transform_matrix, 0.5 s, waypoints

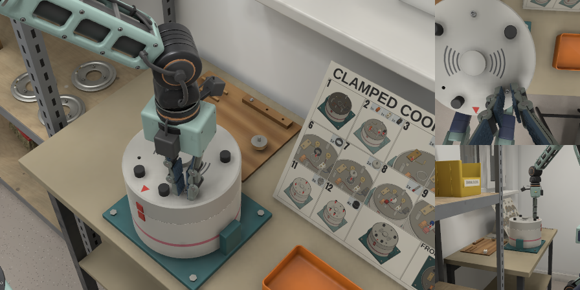R 409 -73 921, 0 0 -100, 42 -91 0, 15. Base. Camera 43 -602 1754, 42 51 -75, 76 -65 -2
matrix: 0.908 0.419 0.001 0.409 0.419 -0.908 0.000 -0.073 0.000 0.000 -1.000 0.921; gripper: 0.015
base: 0.000 0.000 0.000

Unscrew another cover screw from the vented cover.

matrix: 0.726 0.688 0.000 0.409 0.688 -0.726 -0.003 -0.072 -0.002 0.003 -1.000 0.920; gripper: 0.000
